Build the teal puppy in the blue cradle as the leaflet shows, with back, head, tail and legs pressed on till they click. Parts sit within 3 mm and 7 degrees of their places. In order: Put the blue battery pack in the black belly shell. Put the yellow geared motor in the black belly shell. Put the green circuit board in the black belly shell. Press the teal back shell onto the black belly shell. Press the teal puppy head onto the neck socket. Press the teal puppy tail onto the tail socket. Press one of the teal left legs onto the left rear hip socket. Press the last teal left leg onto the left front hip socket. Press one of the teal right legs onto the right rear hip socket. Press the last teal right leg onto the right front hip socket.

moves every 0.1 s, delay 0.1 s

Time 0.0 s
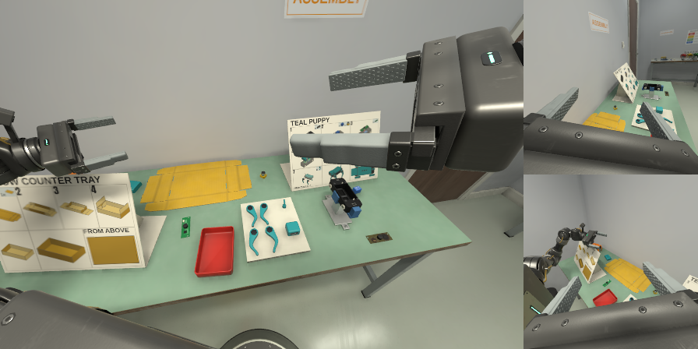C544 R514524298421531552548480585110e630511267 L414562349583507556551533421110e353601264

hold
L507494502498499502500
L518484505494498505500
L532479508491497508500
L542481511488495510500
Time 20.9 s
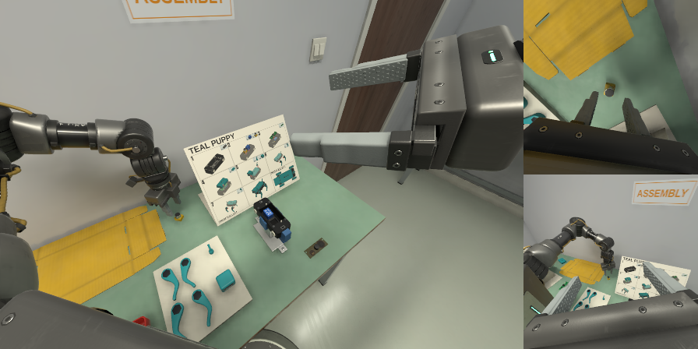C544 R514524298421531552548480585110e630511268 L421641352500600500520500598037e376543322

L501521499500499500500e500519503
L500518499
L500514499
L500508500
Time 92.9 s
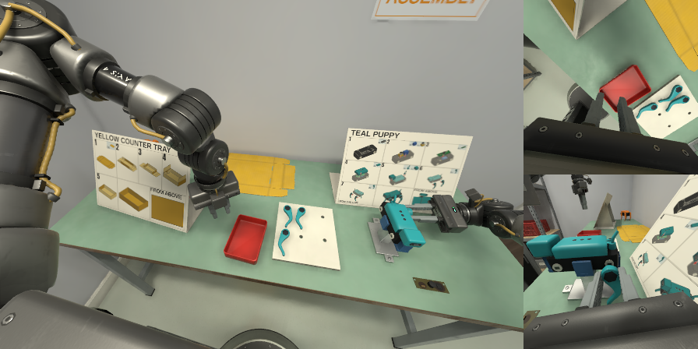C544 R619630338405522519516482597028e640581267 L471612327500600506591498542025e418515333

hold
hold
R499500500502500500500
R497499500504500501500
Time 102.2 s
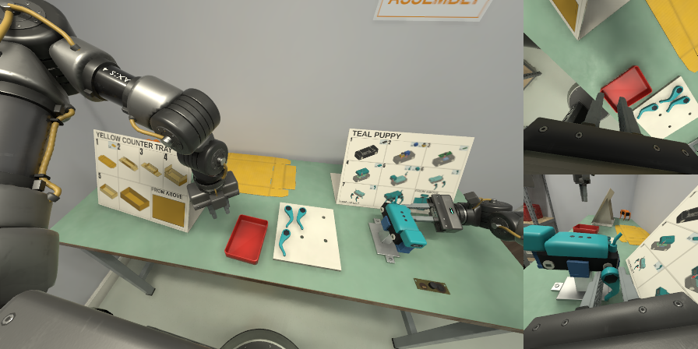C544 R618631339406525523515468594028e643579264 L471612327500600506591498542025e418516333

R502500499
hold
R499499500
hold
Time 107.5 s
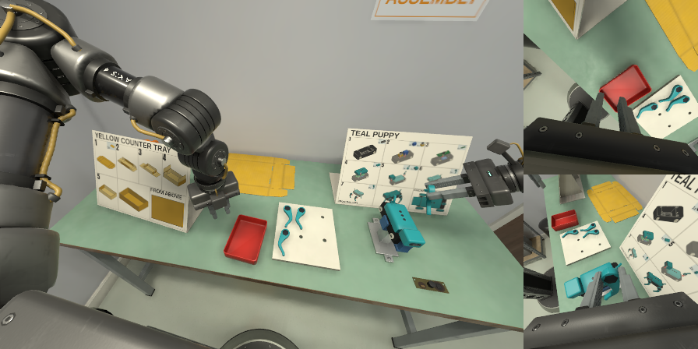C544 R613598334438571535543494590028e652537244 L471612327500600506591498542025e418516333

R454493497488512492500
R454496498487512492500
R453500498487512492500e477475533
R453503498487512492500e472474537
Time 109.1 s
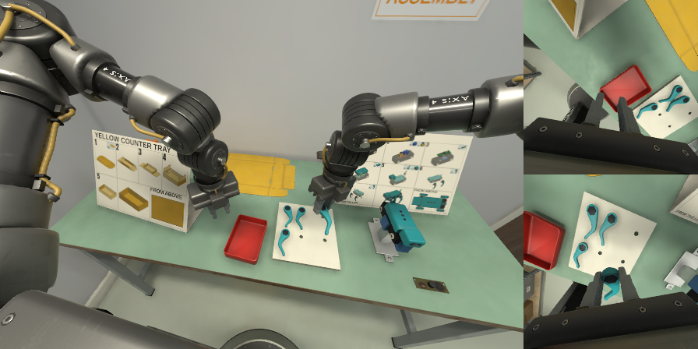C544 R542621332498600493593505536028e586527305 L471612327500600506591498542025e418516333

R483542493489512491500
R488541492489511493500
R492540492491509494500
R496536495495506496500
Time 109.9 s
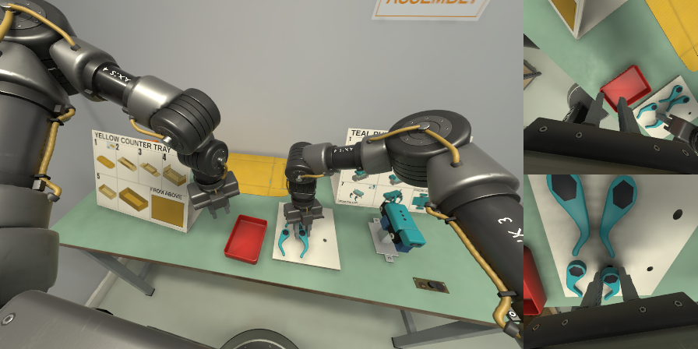C544 R534649328508596473599496517028e568549312 L471612327500600506591498542025e418516333

R500502500
hold
R500500500
hold
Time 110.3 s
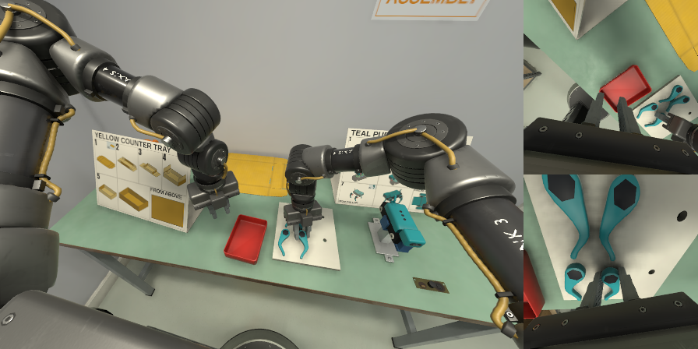C544 R534650328508596473598496517028e568550313 L471612327500600506591498542025e418516333

hold
R500500500500500500514
R500500500500500500507
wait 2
R500500500501503501500
R499499500504508502500e514496499
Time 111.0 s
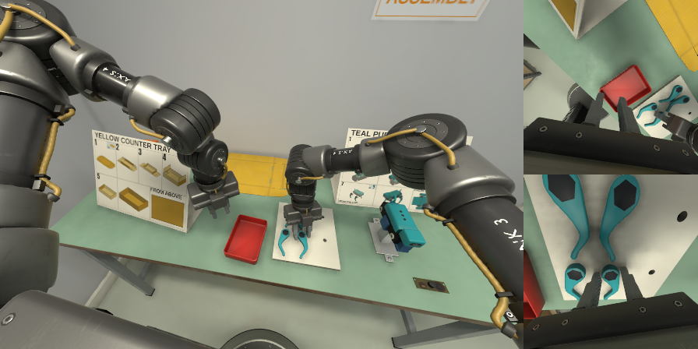C544 R534650328508596473598496517035e568550313 L471612327500600506591498542025e418516333

R500499500506511503505
R500499499507512503500
R500501499505510502500
hold
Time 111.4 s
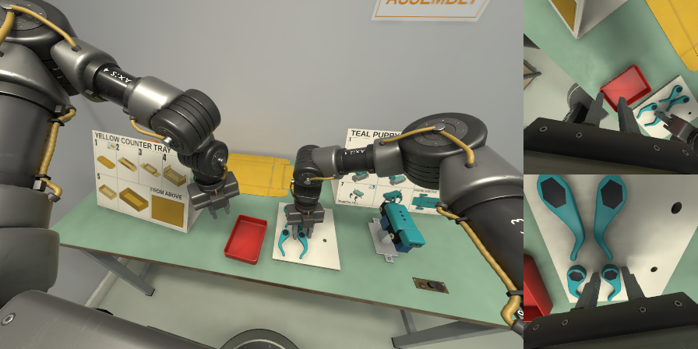C544 R534651328501598480600499502040e577549312 L471612327500600506591498542025e418516333

R500501500
hold
hold
hold
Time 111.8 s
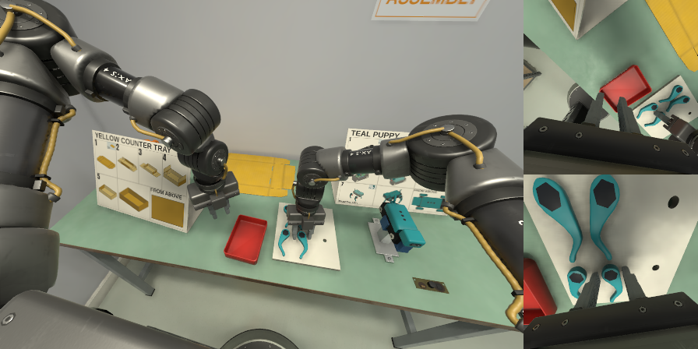C544 R534651328500598481600500499040e578550312 L471612327500600506591498542025e418516333

R500500501500500500479
hold
R500500501
hold
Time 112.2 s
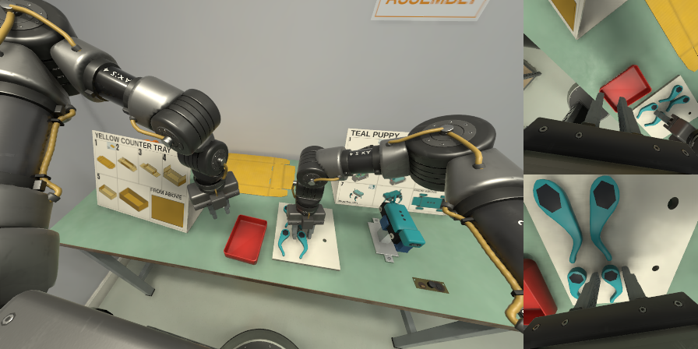C544 R534651329500598481600500499040e577550312 L471612327500600506591498542025e418516333

hold
hold
hold
hold
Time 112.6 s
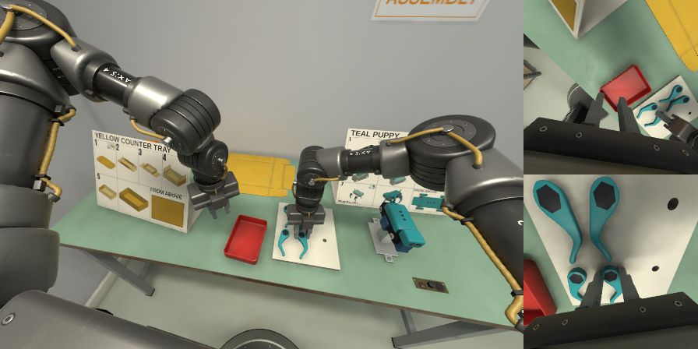C544 R534651329500598481600500499029e577550312 L471612327500600506591498542025e418516333

hold
R501487499501500500500
R504474498502499501500
R514464496506495504500
R524460492509490507500
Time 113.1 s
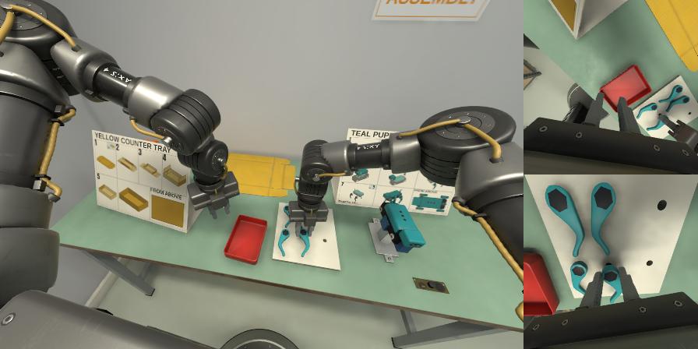C544 R537642328499599485600501502029e583543310 L471612327500600506591498542025e418516333

R529456490511488509500
R529455489512488510500
R528455490512488511500
R528456491512488511500e558476458
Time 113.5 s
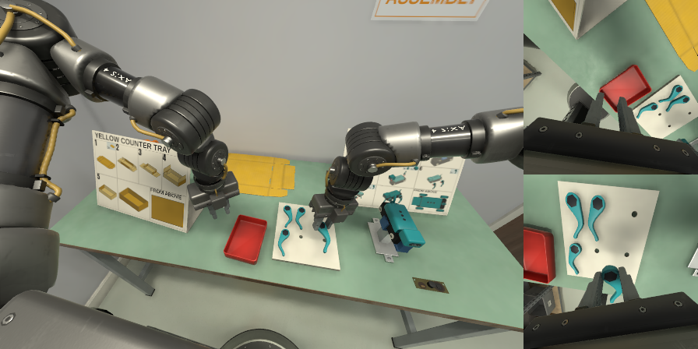C544 R546626324489599500598511518029e601533302 L471612327500600506591498542025e417516333

R529460491512489510500e555480454
R531463492513489510500
R534466494513488510500
R537470496512487509500
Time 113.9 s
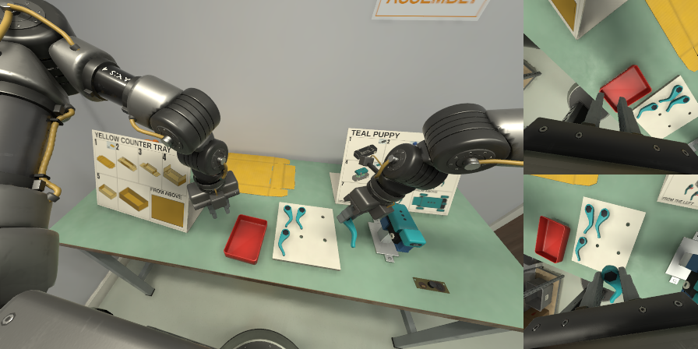C544 R560608321472594516590520539029e630524277 L471612327500600506591498542025e418516333

R541476498512487509500
R543479500513487509500
R545483503513487509500
R548485506513487509500e527519450
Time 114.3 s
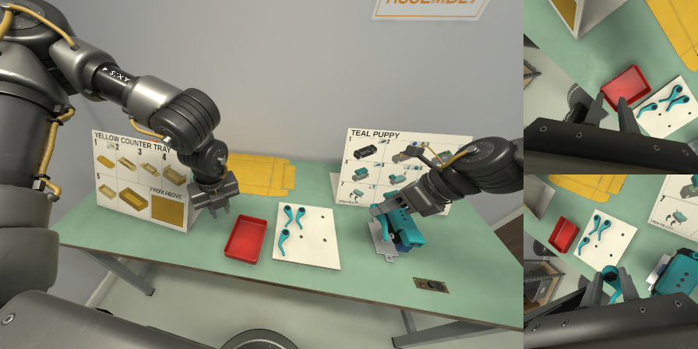C544 R578599320456586526578522559029e647531254 L471612327500600506591498542025e417516333

R549487508513488509500
R550489510513488509500
R550492511512488509500
R550494513513488510500
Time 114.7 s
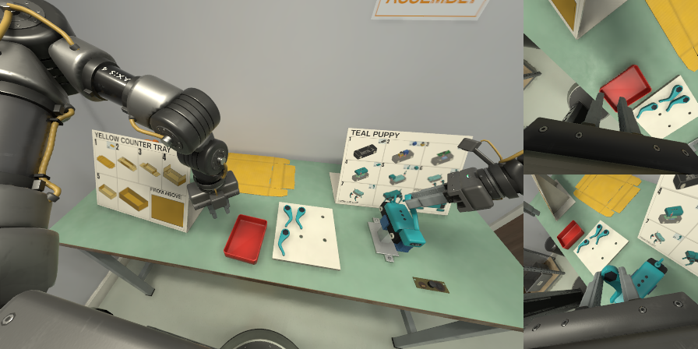C544 R598594324441574532564519575029e653539239 L471612327500600506591498542025e417516333

R549497514513488510500
R546502514513489510500
R542508515513489510500
R537515515514489510500
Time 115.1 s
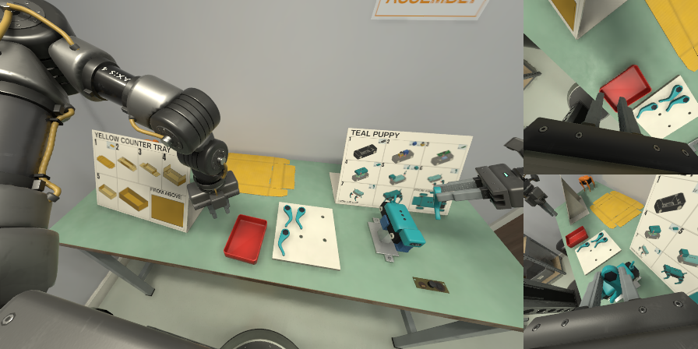C544 R615594328428560533550513585029e654542238 L471612327500600506591498542025e417515333

R530525515514489510500
R522534514514490510500
R514541513514490510500
R507546511514489510500
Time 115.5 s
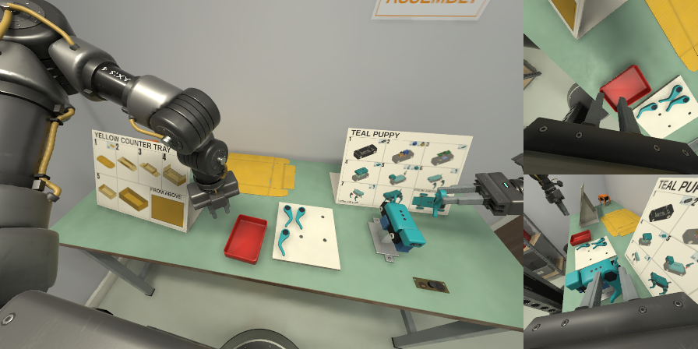C544 R627605334415543531535501594029e652550249 L471612327500600506591498542025e417515333

R499547509513489509500
R491545507513489509500
R483539505512490508500
R479530503510491507500
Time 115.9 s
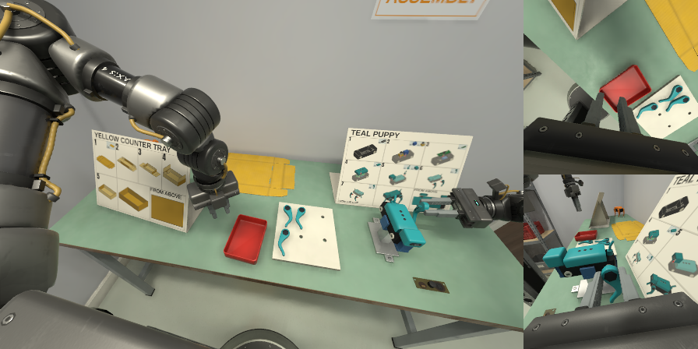C544 R625625337406525522519485597029e642575266 L471612327500600506591498542025e417515333

R483516502
R489506502502498501500
R495500501
hold
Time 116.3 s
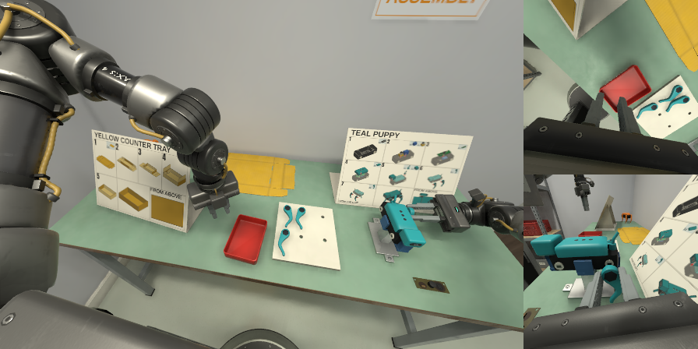C544 R620630338404521518514480597029e639581269 L471612327500600506591498542025e417515333

R499499500
hold
hold
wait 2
R496500501
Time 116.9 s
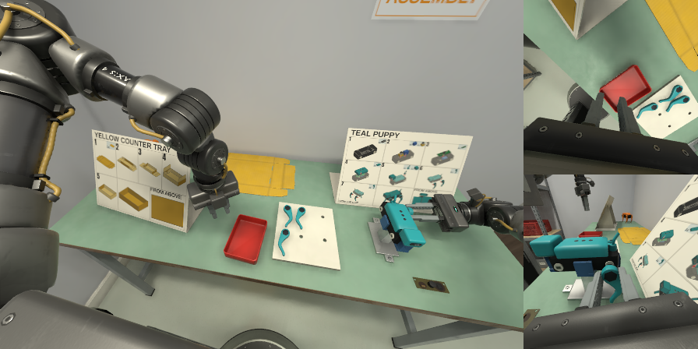C544 R620629338404521518514480597029e639580269 L471612327500600506591498542025e417515333

R491500501
R490499501
R492499501
R493499501
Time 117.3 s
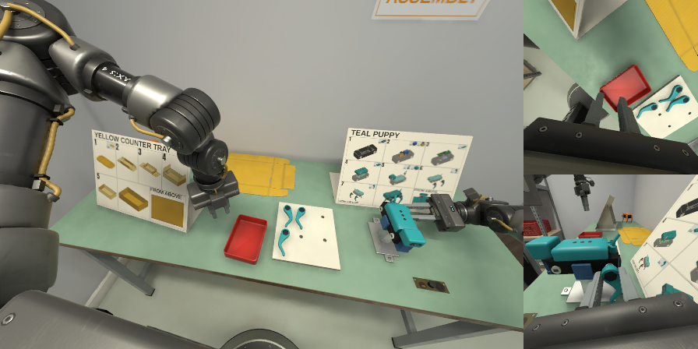C544 R617629339404521518514480597029e640580268 L471612327500600506591498542025e417516333

R492500501
R493500501
R493500501
R493500501
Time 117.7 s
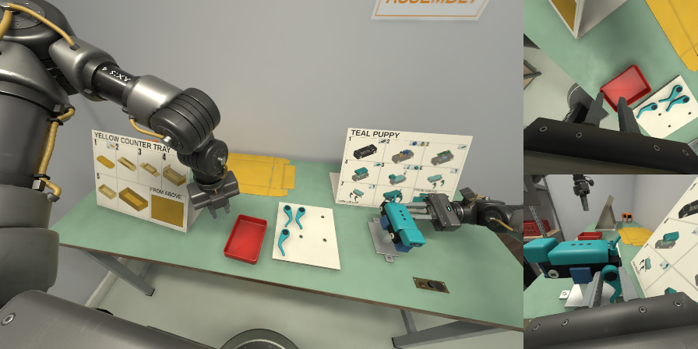C544 R615629339404521519515480597029e641579267 L471612327500600506591498542025e417515333

hold
hold
R499500499
R503500499
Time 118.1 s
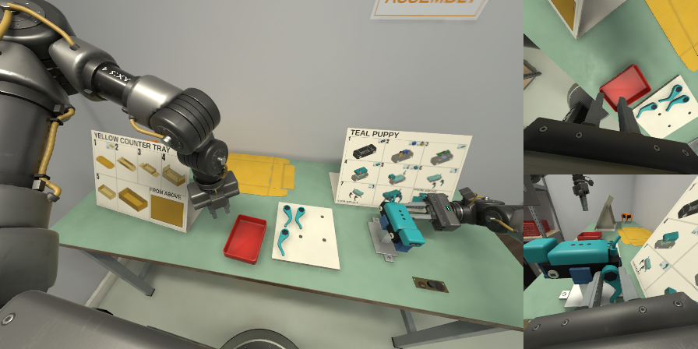C544 R614629339404521519515480597029e640579267 L471612327500600506591498542025e417516333

R504500499
hold
hold
R501500500
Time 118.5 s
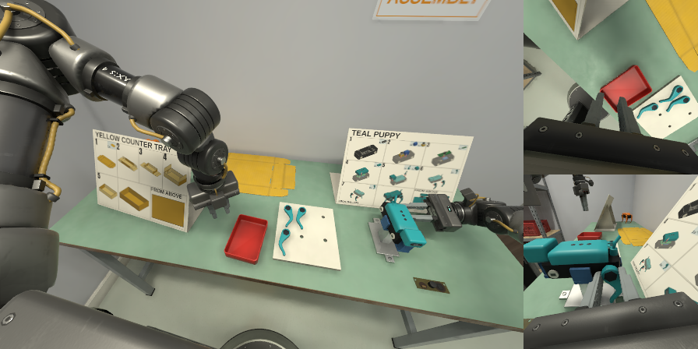C544 R616629339404521519515480597029e641579267 L471612327500600506591498542025e418516333

R500500500500500500515
R500500500500499500509
hold
hold
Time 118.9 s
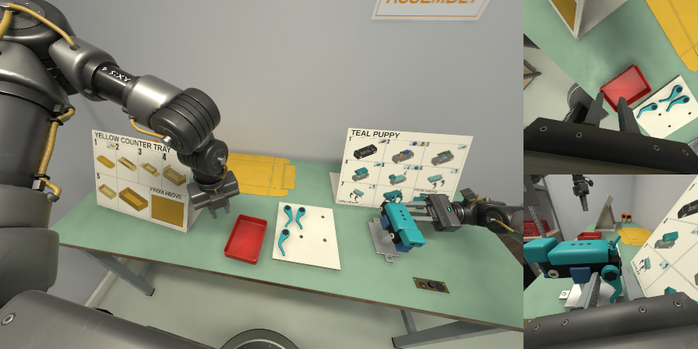C544 R615630339404521519515480597044e640579267 L471612327500600506591498542025e417516333

hold
hold
hold
hold
R511494498
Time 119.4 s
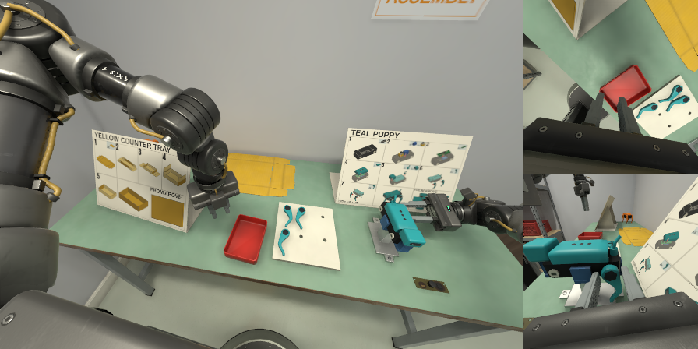C544 R615629339404521518514480597038e640579268 L471612327500600506591498542025e417515333

R520485497500500500503
R518468498
R505453500500501500500
R492447502497504498500
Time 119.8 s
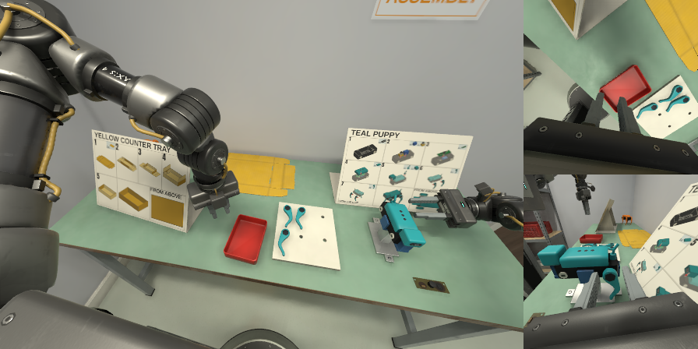C544 R621618338404521519515480597041e643572265 L471612327500600506591498542025e417515333

R481454504494507495504
R472472506490510493500
R466489508488512491500
R464500509488513491500e506490485
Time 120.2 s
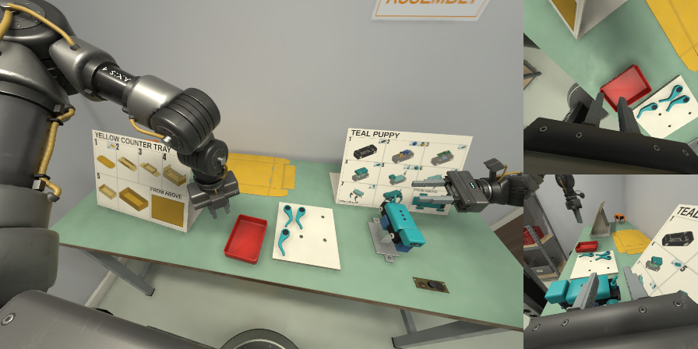C544 R611605341409532527526491596045e650559255 L471612327500600506591498542025e418516333

R464503509488513490500e504494491
R465504508487513490500
R465503508487513491505
R464502508488513491500
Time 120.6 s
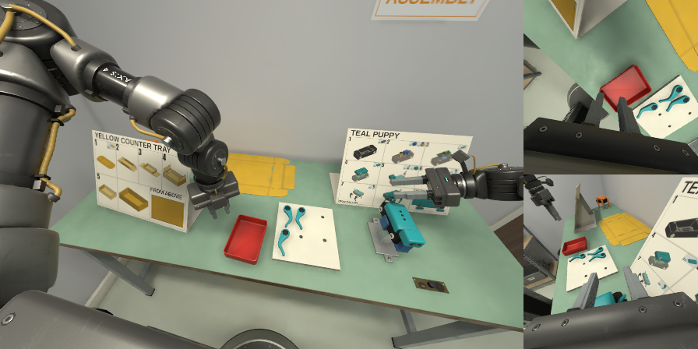C544 R596607345420549536543503590045e651557253 L471612327500600506591498542025e418516333

R464503508488513490500
R465503508488513490500
R464502507487513491505
R465503507487514491505
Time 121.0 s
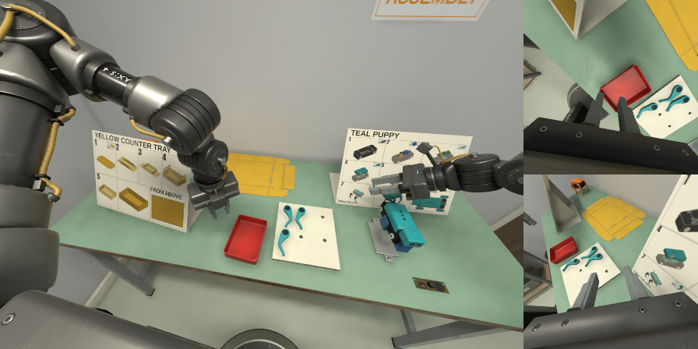C544 R582608348435565539559512580050e647553261 L471612327500600506591498542025e418516333

R465502507488514490500
R465502507488513490500e475479536
R465502506488513491500
R465504506487513490500
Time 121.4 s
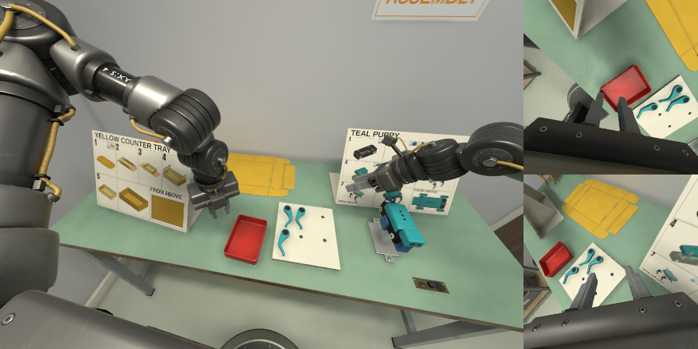C544 R569609351449577538573515566050e641548271 L471612327500600506591498542025e417516333

R465507505487513490500
R465511506487513490500
R465515505488513491500
R465519505488513491500
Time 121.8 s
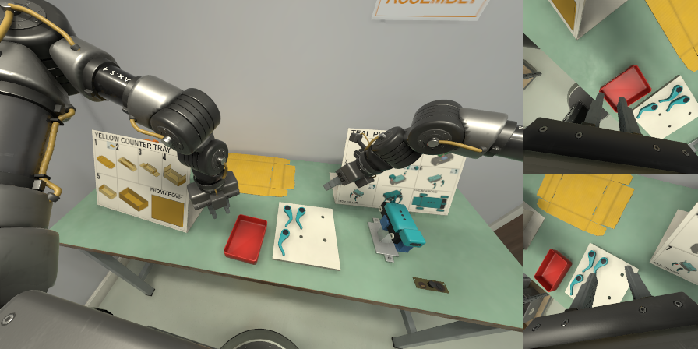C544 R553613353469590529587515546050e620540292 L471612327500600506591498542025e418516333

R465522505488513490505
R464526505487513490500
R465530504487513490503
R465533503488513491500
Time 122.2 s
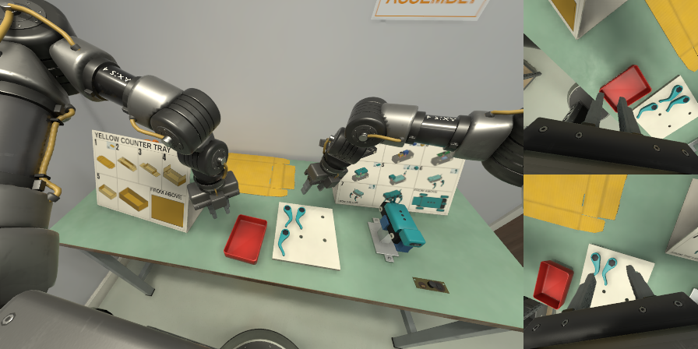C544 R541622355483597518595511529055e601540303 L471612327500600506591498542025e418516333

R465533503488513491500
R469532504489512491500
R473529503491510492500e433514507
R484521501495506496500e459508502
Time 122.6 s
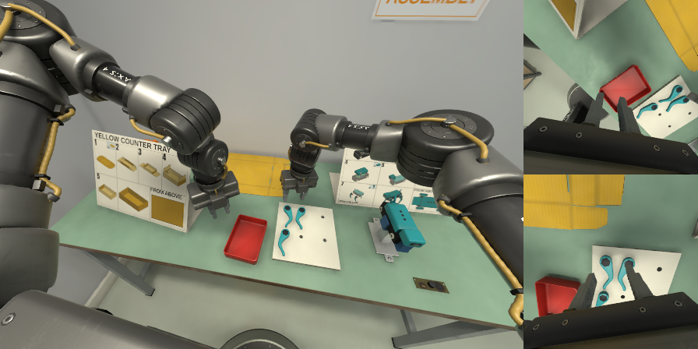C544 R528635357497600503599502511053e572547312 L471612327500600506591498542025e418516333

R494510501e483502500
R501504500500500500504
R501502500501500500500
hold
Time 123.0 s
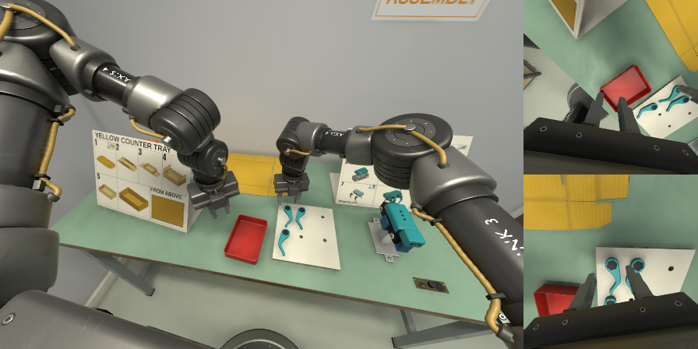C544 R525640357500600500600500507053e561550313 L471612327500600506591498542025e417516333

R500500500500500500497
hold
hold
hold
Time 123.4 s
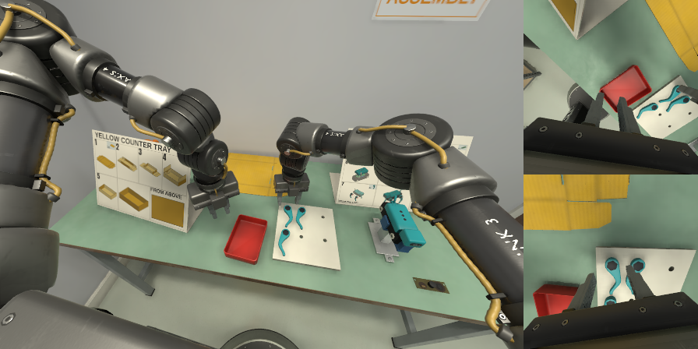C544 R525640357500600500600500507054e562550313 L471612327500600506591498542025e418516333

hold
hold
R501504500502504500490
R502509500503507500487
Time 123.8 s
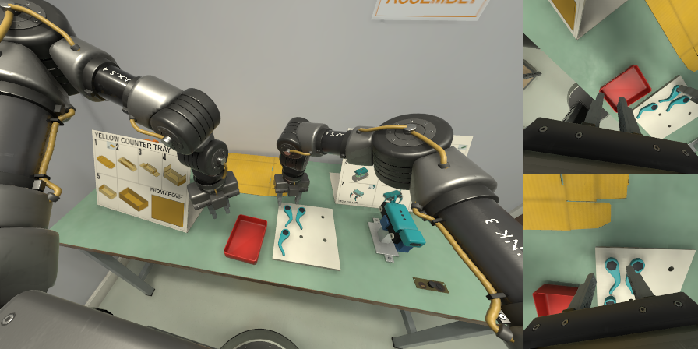C544 R525640357500600500600500507047e562550313 L471612327500600506591498542025e418516333

R502518500502506500500
R501523500501504500500
R500523500
R500517500
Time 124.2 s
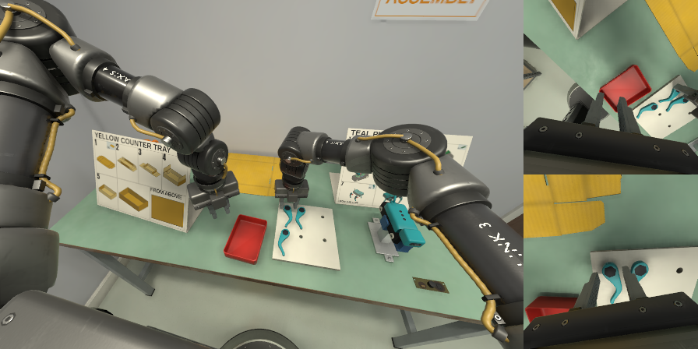C544 R525649357500600503600500499041e563556313 L471612327500600506591498542025e418516333

R500509500
hold
hold
R500500500500500500478
hold
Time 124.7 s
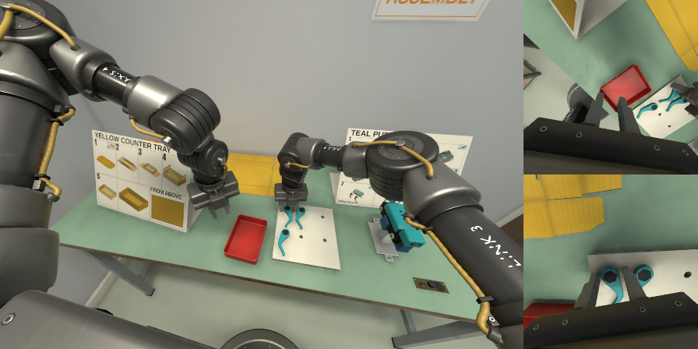C544 R525651358500600503600500499041e562558313 L471612327500600506591498542025e418516333

hold
hold
hold
hold
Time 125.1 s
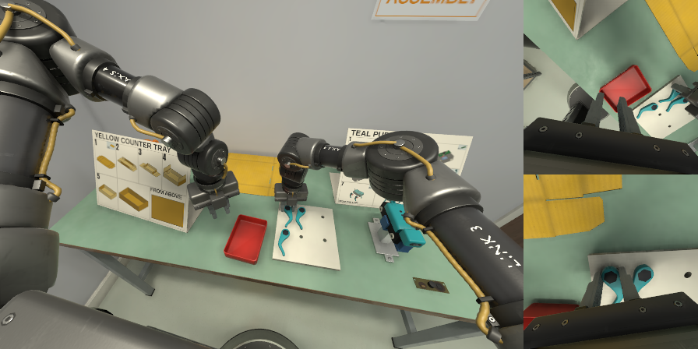C544 R525651358500600503600500499029e562558313 L471612327500600506591498542025e418516333

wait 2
R502487500
R506475501501499502500
R518466504505495505500
R530465505509492509500
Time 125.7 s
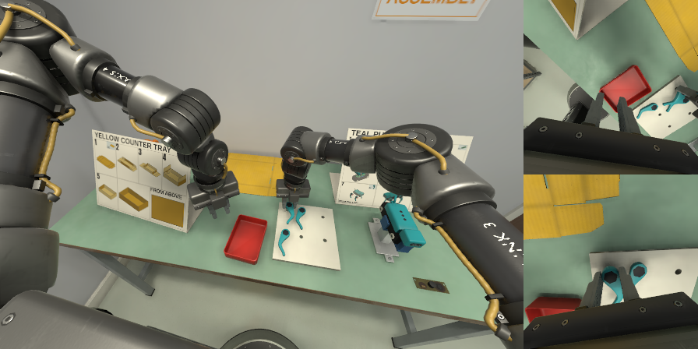C544 R529643358497600506600502502029e570552313 L471612327500600506591498542025e418516333

R537461504512490511500
R537458499513489512500
R534455495512488511500
R531454491512487510500
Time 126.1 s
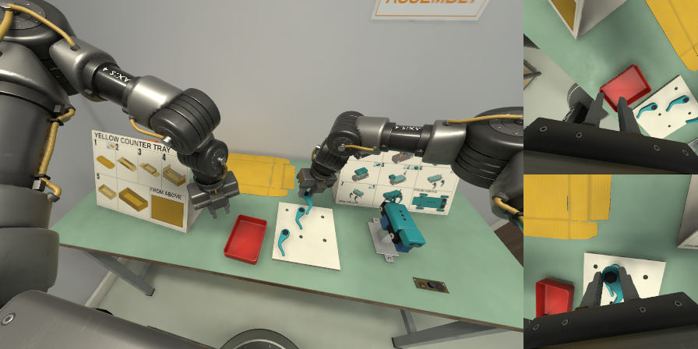C544 R541629359483596520598514516029e593544307 L471612327500600506591498542025e417516333

R532455489512487509500e561480463
R534458487512487508500
R538462486511486508500
R540467484511485508500
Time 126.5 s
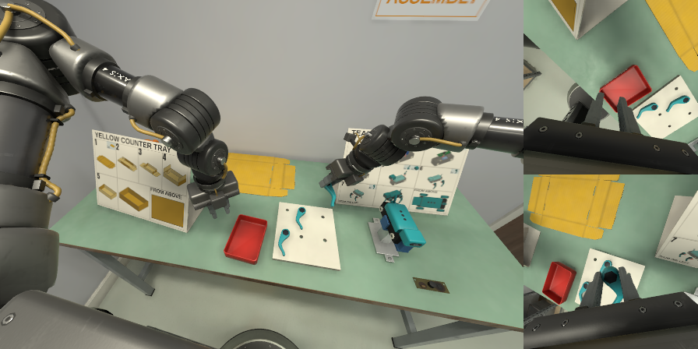C544 R557609353465588532589521539029e624536288 L471612327500600506591498542025e418516333

R543474483512486508500
R546480482512486508500
R549485482512486508500
R550489482513486509500
